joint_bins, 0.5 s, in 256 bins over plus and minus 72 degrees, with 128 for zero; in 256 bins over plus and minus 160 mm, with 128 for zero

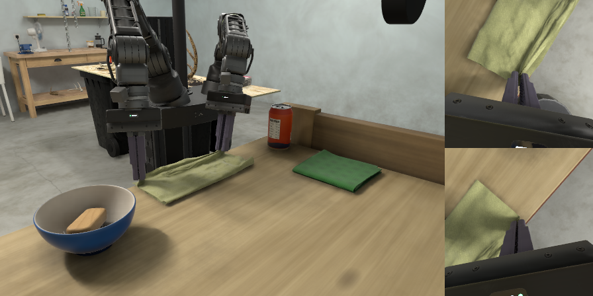R joints 39 26 5 84 -25 46 13, 515 -570 26, 20 -14 -97, -60 -80 0, 2. L joints -50 77 -14 42 9 60 -31, 528 -321 27, 9 -30 -95, -95 -31 0, 7. Torso joints 594. Camera 1108 -916 339, -65 67 -36, 72 70 0

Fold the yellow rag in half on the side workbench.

128 128 128 129 128 127 128 0 128 128 128 129 128 127 128 10 128
